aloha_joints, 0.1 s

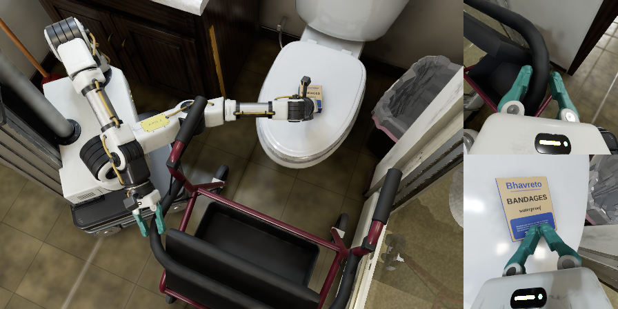R joints -21 103 -104 42 -36 -65 -102, 735 -129 489, 56 33 -76, 82 -36 45, 0. L joints -74 25 7 87 -144 -13 -68, 143 -426 741, -1 -84 -54, -91 23 -34, 27. Torso joints 255. Camera 298 -684 1687, 9 37 -93, 94 -33 -4
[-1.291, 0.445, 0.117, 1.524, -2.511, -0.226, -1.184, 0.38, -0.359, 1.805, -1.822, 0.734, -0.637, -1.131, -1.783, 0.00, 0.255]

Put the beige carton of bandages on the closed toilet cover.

[-1.293, 0.445, 0.115, 1.523, -2.511, -0.224, -1.181, 0.00, -0.357, 1.809, -1.819, 0.739, -0.635, -1.134, -1.792, 0.01, 0.255]
